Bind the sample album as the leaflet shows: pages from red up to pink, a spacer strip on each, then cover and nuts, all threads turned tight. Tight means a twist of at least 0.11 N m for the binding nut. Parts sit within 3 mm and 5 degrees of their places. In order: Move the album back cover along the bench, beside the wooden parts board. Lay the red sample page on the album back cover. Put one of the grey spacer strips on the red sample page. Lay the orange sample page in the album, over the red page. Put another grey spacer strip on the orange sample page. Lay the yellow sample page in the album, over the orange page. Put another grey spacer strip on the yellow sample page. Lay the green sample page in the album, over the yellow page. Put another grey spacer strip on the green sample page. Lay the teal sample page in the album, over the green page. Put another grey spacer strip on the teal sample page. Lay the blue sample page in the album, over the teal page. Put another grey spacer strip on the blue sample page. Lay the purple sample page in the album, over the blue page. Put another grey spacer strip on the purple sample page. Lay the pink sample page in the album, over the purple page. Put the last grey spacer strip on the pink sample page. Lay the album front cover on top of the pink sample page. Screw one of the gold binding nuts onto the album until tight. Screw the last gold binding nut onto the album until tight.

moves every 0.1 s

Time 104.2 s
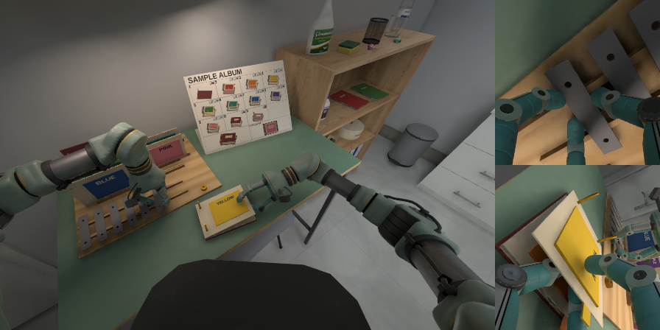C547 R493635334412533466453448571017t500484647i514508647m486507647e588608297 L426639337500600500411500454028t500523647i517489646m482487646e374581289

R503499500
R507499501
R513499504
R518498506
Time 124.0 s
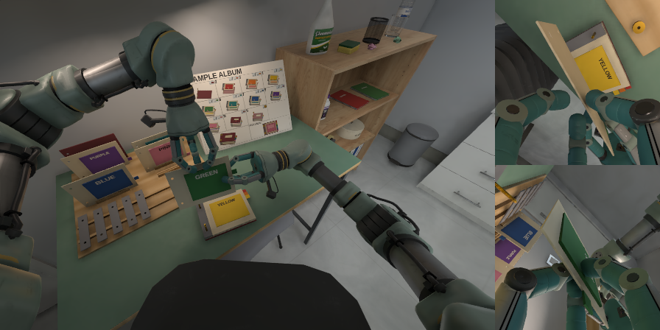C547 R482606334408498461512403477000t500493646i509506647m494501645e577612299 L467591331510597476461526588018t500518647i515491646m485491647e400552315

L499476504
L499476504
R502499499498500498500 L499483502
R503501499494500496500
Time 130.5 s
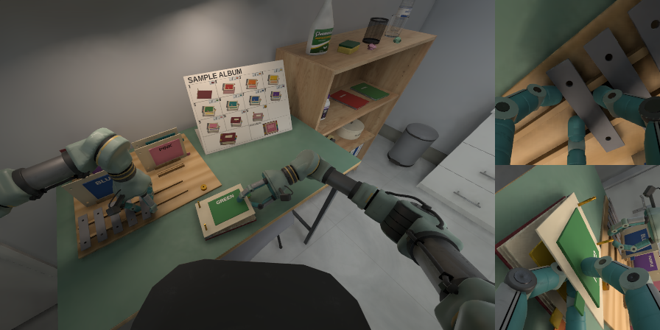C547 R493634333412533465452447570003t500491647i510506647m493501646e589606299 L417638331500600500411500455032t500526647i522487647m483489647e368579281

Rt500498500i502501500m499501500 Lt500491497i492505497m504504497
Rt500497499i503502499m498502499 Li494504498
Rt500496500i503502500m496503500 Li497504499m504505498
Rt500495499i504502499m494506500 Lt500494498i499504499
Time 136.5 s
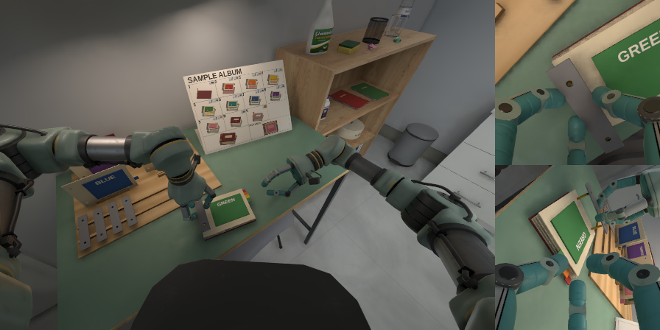C547 R513626342412533465452447570022t500481647i516509647m484510647e596597300 L460630323504600502592495539028t500525647i518489646m484490646e389564308

L500501499
hold
Lt500492497m501505499
hold
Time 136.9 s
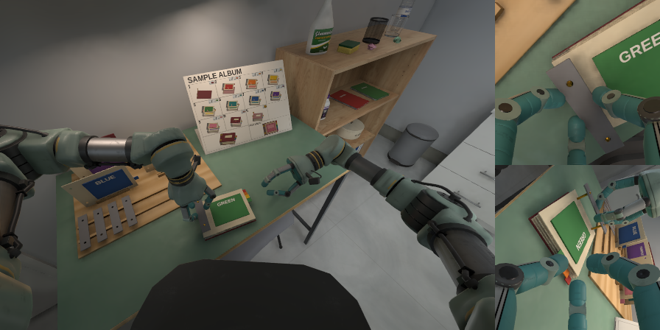C547 R513626342412533465452447570022t500481647i516509647m484510647e596597300 L460630323504600502592495539028t500525647i518489646m484490646e389565308

hold
L500501498
L500504498
L500509498
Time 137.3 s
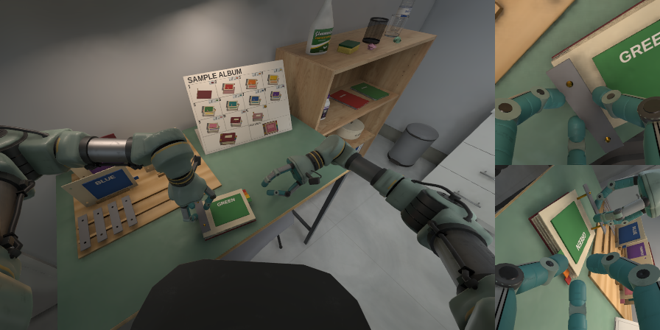C547 R513626342412533465452447570022t500481647i516509647m484510647e596597300 L460630323504600502592495539028t500525647i518489646m484489646e389565308

L500512499
L500513499
L501510499t500495498i500502500m501503499
L500504499t500502501i500499500m500498500
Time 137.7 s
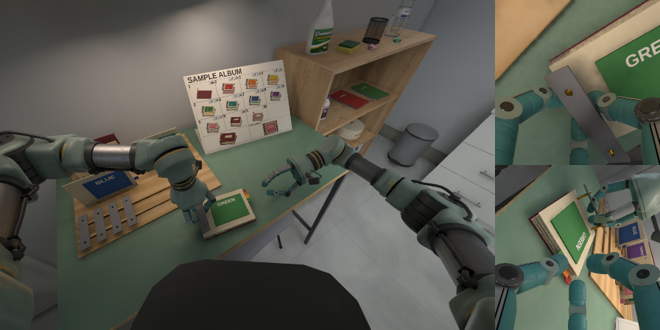C547 R513626342412533465452447570022t500481647i516509647m484510647e596597300 L460635323504600502592495539020t500518645i518492645m485494645e389568308

L500501499t500507502i501497501m499496501
Lt500512502i506494501m491492501
Lm490493501
Li506496501
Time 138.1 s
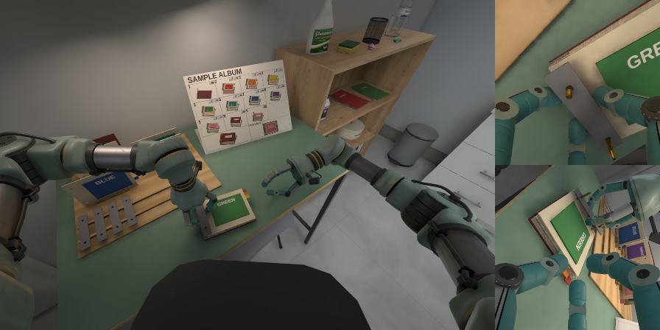C547 R513626342412533465452447570022t500481647i516509647m484510647e596597300 L460636323504600502592495539033t500527647i521488646m481488646e389568308

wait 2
Lm499500500
hold
L500498499
L500492499
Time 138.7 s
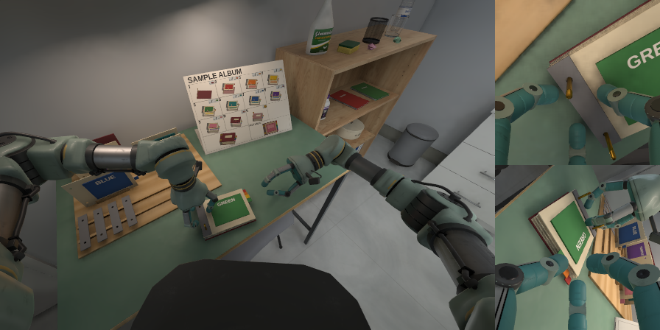C547 R513626342412533465452447570022t500481647i516509647m484510647e596597300 L460636323504600502592495539043t500530647i525486646m474485646e389568308

L499484500500499500500t500495500i497502500m503502500
L496473505500495500500t500491500i494504500m507504500
L491465511500490500500t500496499i495503499m504503499
L484461522500482500500t500497500i498501500m502501500
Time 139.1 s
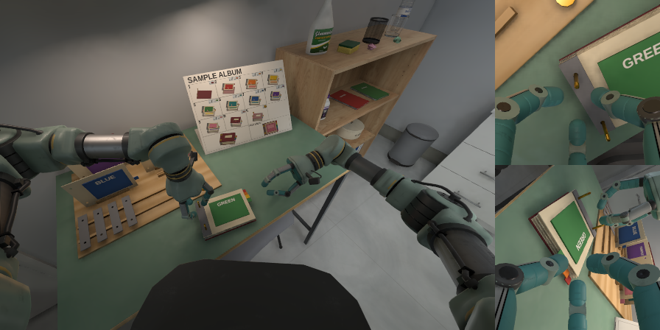C547 R513626342412533465452447570022t500481647i516509647m484510647e596597300 L459628325504600502590495543032t500523647i521488646m479488646e388564307

L477461532500474500500t500496500i496502500m504502500
L470464541500466500500m503502501
L466467546500461500500i496502500m504502500
L465469548500459500500t500498499i498501499m502501499
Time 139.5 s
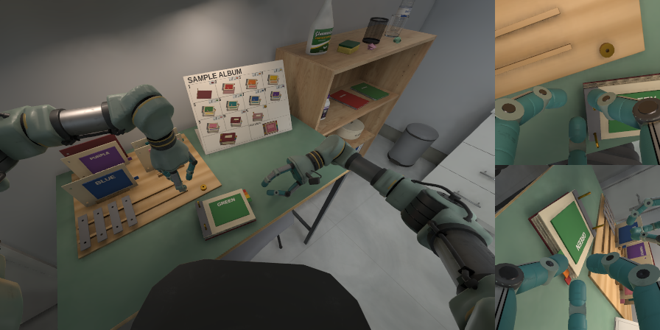C547 R513626342412533465452447570022t500481647i516509647m484510647e596597300 L449616338504600503568495573025t500520647i518490646m482489647e384557305

L465470549500459500500t500494498i494504497m506504497
L465472549500459501500t500499500i499500500m501501500
L465475549500459501500t500501501m500500501
L465480549501460501500
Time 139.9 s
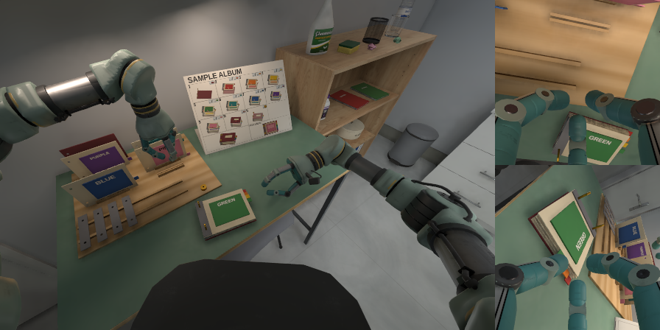C547 R513626342412533465452447570022t500481647i516509647m484510647e596597300 L435605358501600504518496598020t500518646i515491646m484491646e385552305

L465486549501460501500
L465492548501460501500
L466495548500460501500
L468497544500463500500
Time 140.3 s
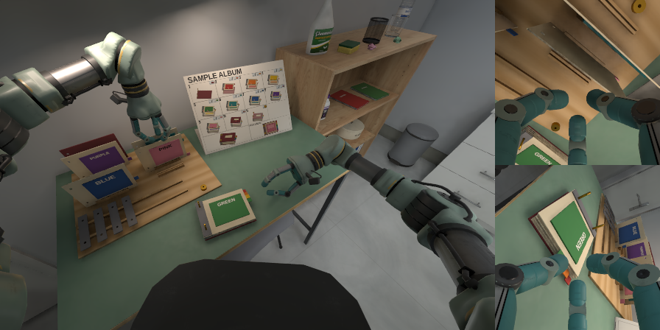C547 R513626341412533465452447570022t500481647i516509647m484510647e596597300 L422603375499600503470496595021t500519647i516491646m484491646e390550309

L473498539501468500500
L480499528501476501500
L487499518501484501500
L493498508501491501500
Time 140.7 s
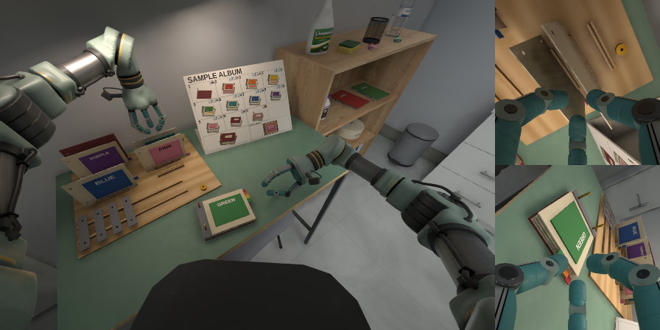C547 R513626341412533465452447570022t500481647i516509647m484510647e596597299 L415603385498600503444496583021t500519647i516491646m484491646e399550314

hold
hold
hold
L501502499
